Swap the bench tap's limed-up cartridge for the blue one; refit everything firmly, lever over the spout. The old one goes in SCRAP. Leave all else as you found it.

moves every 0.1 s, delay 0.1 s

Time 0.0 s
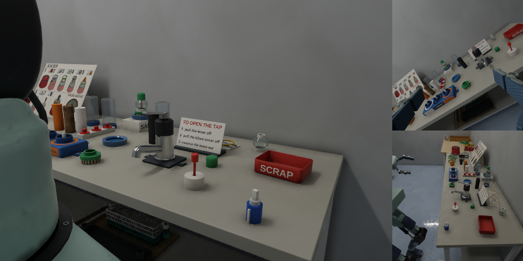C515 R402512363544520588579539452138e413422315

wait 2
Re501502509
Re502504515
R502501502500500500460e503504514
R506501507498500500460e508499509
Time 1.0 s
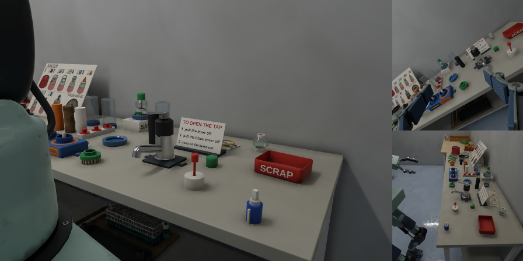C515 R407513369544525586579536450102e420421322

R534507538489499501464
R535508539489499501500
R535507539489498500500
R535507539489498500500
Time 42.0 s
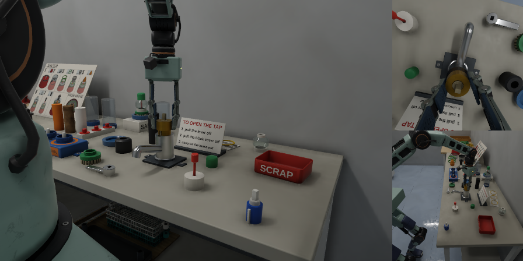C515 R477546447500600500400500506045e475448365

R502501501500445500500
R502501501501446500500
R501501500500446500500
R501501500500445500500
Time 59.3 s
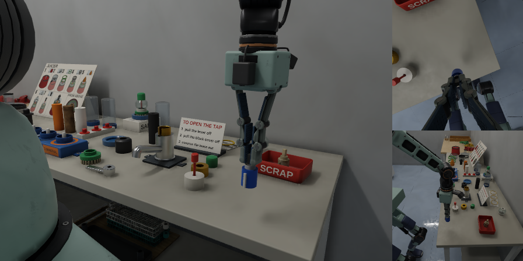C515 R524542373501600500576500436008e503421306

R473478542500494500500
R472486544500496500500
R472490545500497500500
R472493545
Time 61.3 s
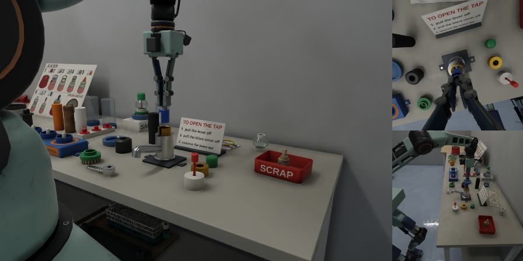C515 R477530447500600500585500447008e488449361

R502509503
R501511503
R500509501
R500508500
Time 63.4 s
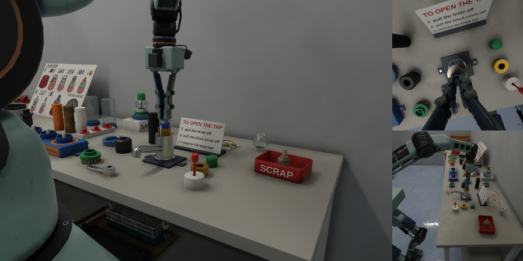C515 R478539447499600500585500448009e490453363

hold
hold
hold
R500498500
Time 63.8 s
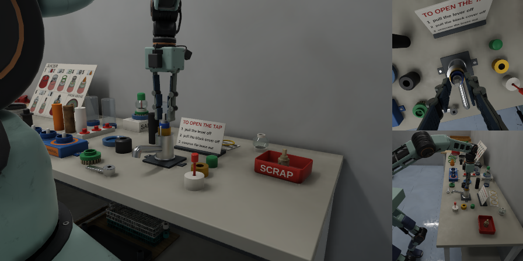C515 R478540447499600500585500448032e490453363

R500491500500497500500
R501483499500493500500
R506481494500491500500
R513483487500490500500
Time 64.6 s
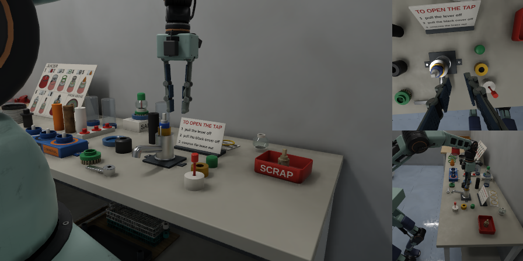C515 R490532436500600500594500465032e497444353

R530531470499497500500
R524540477499498500500
R516547484499498500500
R509545491
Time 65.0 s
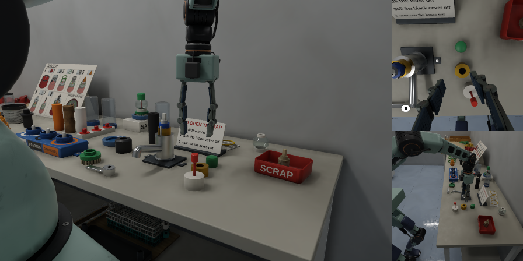C515 R501547424500600500595500470063e507443344

R503536496
R501525498
R500512499
hold
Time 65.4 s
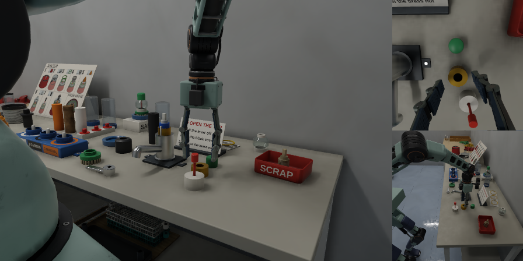C515 R503561422500600499596500470064e510449346

hold
hold
hold
R501507500
R501514500
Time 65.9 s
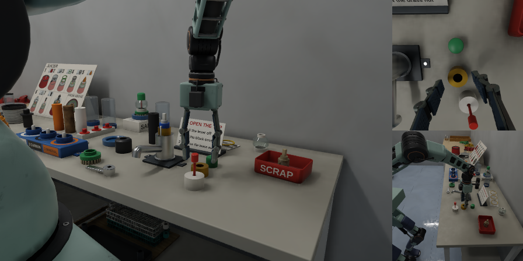C515 R503561422500600500595500470064e510449347

R500517500
R499517500
R499513500
R500509500
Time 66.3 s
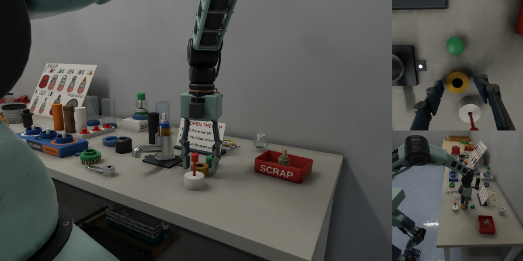C515 R503569422500600499595500470064e511452349

R500505500501500500500
R500503500
hold
hold
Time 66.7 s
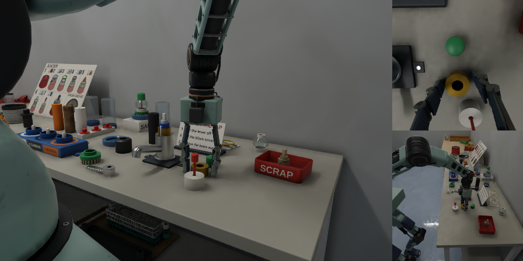C515 R503570422500600500595500470064e511453349

R500500500500500500470
hold
hold
hold
hold
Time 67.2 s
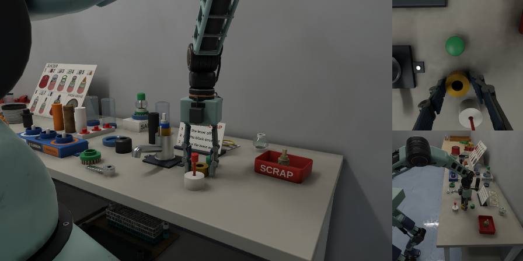C515 R503571422500600500595500470046e511453349

hold
hold
hold
hold
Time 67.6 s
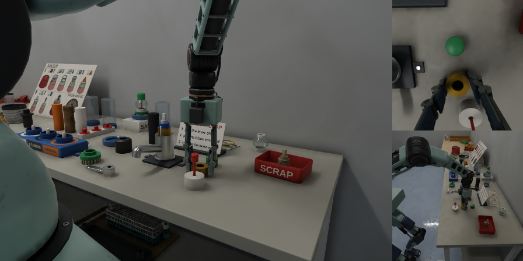C515 R503571422500600500595500470045e511453349

hold
R500492500500497500500
R499482501500493500500
R496469503500489500500
R492460508500487500500
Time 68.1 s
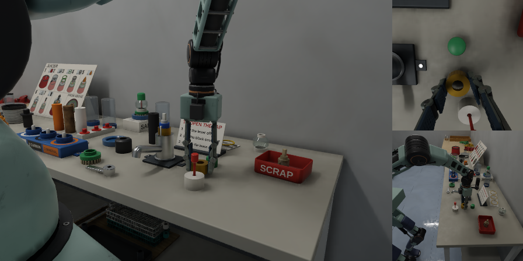C515 R503567422500600500597500475045e511452348

R487455514499489500500
R480453520500490500500
R475456525500493500500
R472459527500495500500
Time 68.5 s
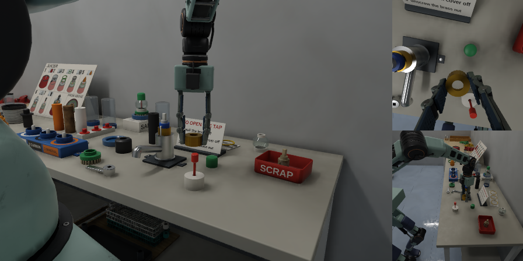C515 R499551427500600500600500490045e507446347

R471464528500496500500
R470466530500497500500
R472476528500498500500
R478488522
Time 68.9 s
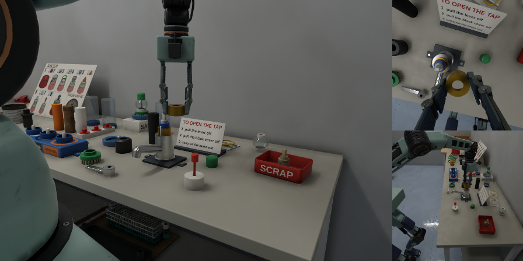C515 R485531440500600500600500498045e497447355

R486502514501499500500
R493511508
R498510504
hold
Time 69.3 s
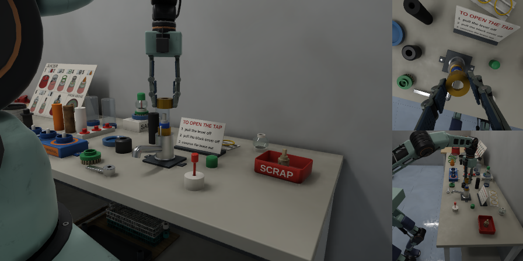C515 R478530447500600500600500500045e491451361

hold
R499508500
R499516502
R499523502499500500500
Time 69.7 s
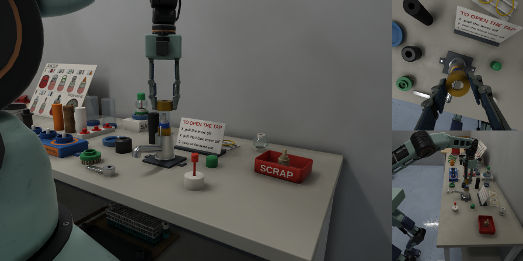C515 R478532448500600501600500500045e491452362

R500525501
R500520500
R500513499
R500510499
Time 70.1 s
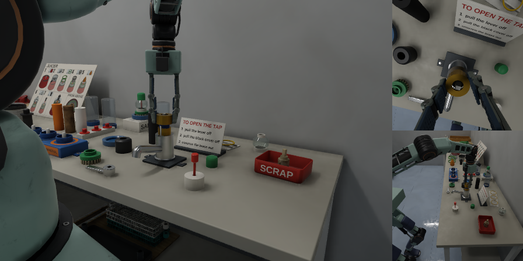C515 R477542448500600500600500500045e492456364

R501509500
R500505500
R500502501
hold
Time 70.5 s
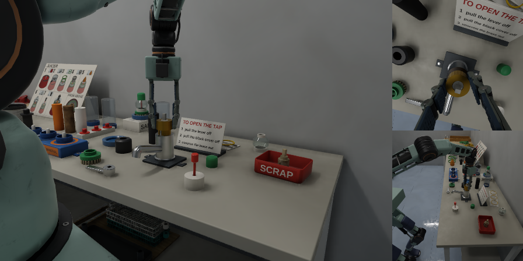C515 R477546448500600500600500500045e492457364

hold
R500501501500514500500
R500501501500530500500
R500501502500541500500e496497500
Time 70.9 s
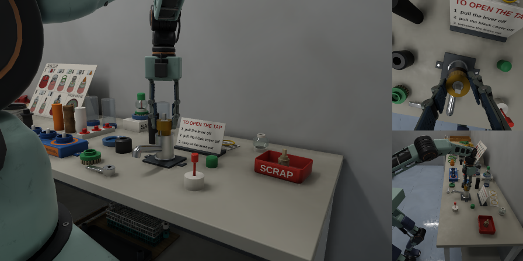C515 R477546448500600500599500486045e492457364

R500501502500549500500
R499501502500552500500
R499501502500552500500
R498501502500552500500
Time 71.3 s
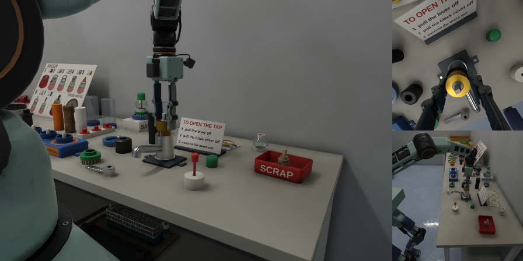C515 R478546448499600500564500423045e490455364

R498500503500553500500
R498500503500553500500
R498500504500552500500
R497500504500554500500
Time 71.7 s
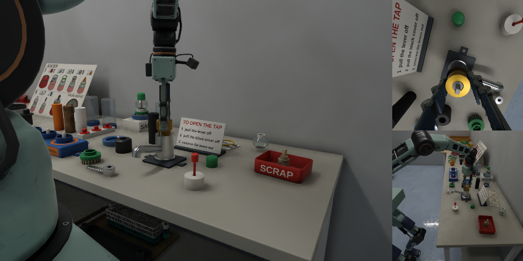C515 R478546447499600500492500400045e485451364

R497500504500553500500
R497500505500552500500
R498500505500552500500
R498500506500552500500
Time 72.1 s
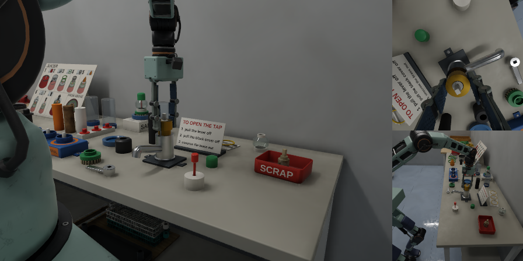C515 R478546447500600500429500429045e480449364

R498500506501553501500
R498500506502553501500
R498500506502553500500
R498500506502553500500
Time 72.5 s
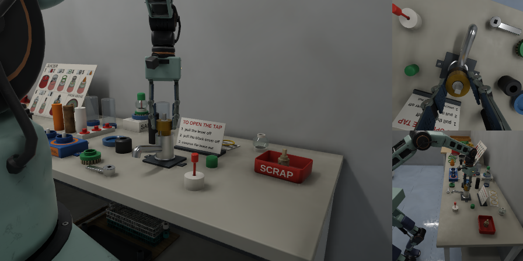C515 R477546447500600499400500499045e475448365

R499500506502553500500
R499500506502553499500
R499500506501553499500
R499499506501553499500
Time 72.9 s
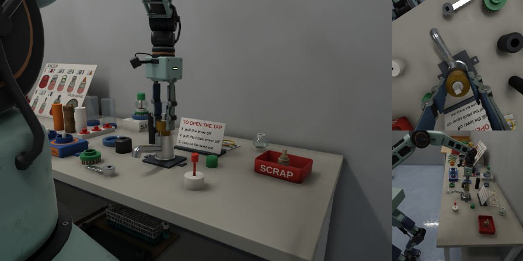C515 R477546447499600499437500578045e470448365

R499499506501553499500
R499499505501552499500
R499499505501553499500
R499499505500552499500
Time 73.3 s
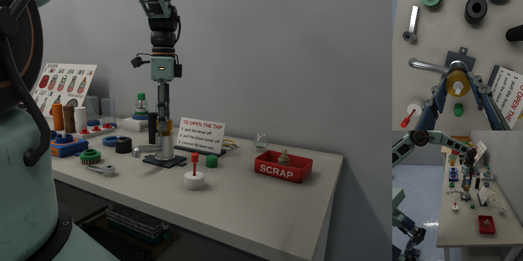C515 R477546447499600500510500599045e465447366

R499499505500554499500
R499499504500553500500
R499499504501553500500
R498499504501552500500
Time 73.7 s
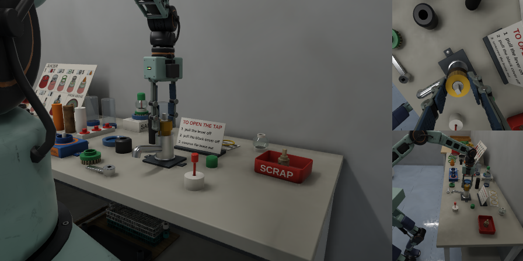C515 R478546447500600499578500562045e459448367

R498499504501552500500
R498499504501545500500
R497499503501536500500
R497499503501521500500
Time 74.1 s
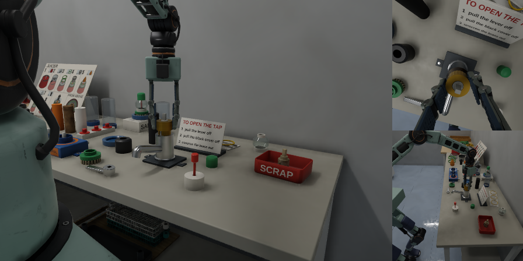C515 R478546447500600500600500503045e455449368

hold
hold
R497499503501500500512
hold
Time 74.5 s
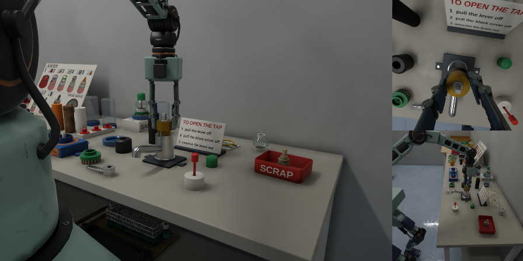C515 R478546447500600500599500484045e454450368

R497500502500500500500
hold
R500500500500498500500
R500499500500485500500
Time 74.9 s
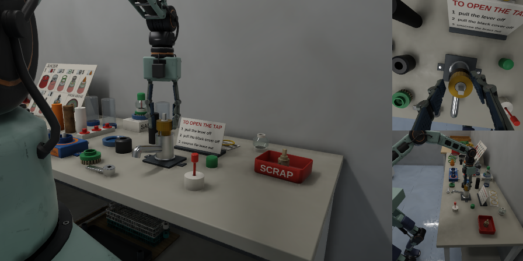C515 R477546448500600500599500485057e454450368

R500500500500470500500e510497498
R501500500500458500500
R501500499500450500500
R500500500500447500500
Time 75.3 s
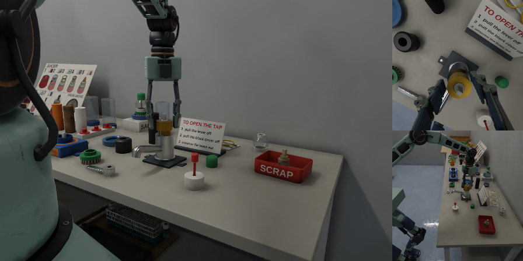C515 R477546448500600500594500533057e457449367

R500500500500444500500
R501500500500445500500
R501500500500445500500
R500500500500445500500
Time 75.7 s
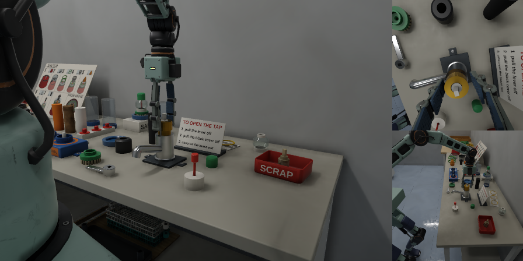C515 R477546448500600500539500592057e462448367

R500500500500445500500
R500500499500445500500
R501500500500446500500
R501500500500445500500
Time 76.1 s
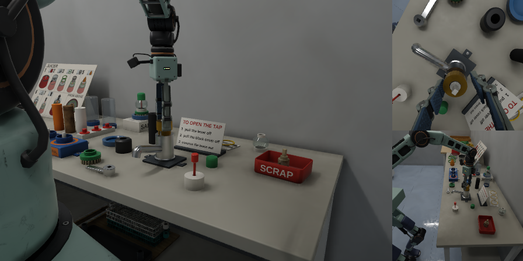C515 R477546448500600500459500591057e467448366

R500501500500445500500
R500501500500446500500
R500500500500445500500
R500500499500445500500
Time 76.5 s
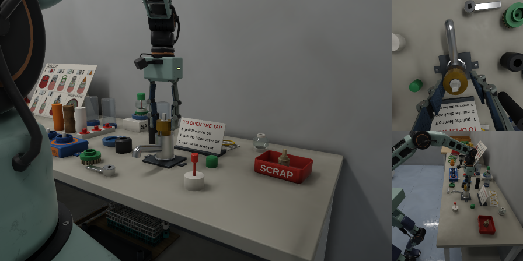C515 R477546448500600500405500531057e472448365

R500500499500445500500
R500500500500446500500
R501500500500445500500
R500500500500445500500
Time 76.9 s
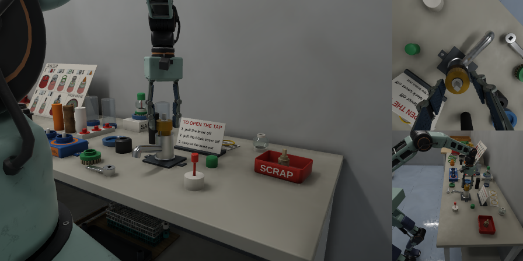C515 R477546448500600500413500450057e477449365

R500501500500446500500
R500501500500445500500
R500500500500445500500
R501500500500445500500e514507499
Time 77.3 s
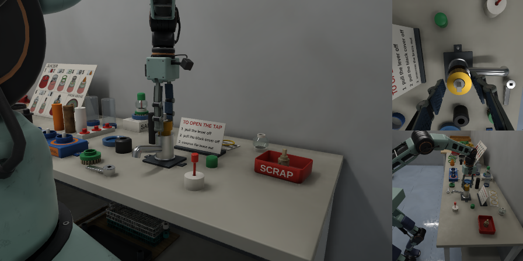C515 R477546448500600500478500402057e482451365

R501501499500446500500
R500501500500446500500
R499500500500445500500
R500500500500445500500
